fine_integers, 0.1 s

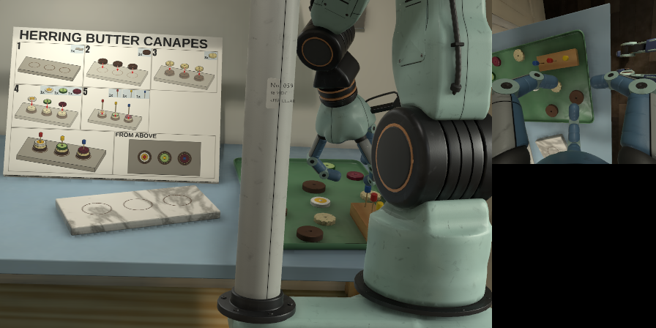R 329 -2 134, 19 -34 -92, -74 56 -36, 52, tips 0 -34 135, 29 17 135, -30 17 135. Base. Camera -916 326 604, 93 -11 -34, -9 -99 7
32922,-159,13438,-13239,27520,-6256,5216,0,-3407,13507,2949,1706,13519,-2953,1706,13519,0,0,0

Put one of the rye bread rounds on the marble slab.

33253,458,12301,-11134,28321,-5444,5219,0,-3394,13551,2933,1750,13530,-2935,1749,13529,-1,0,0
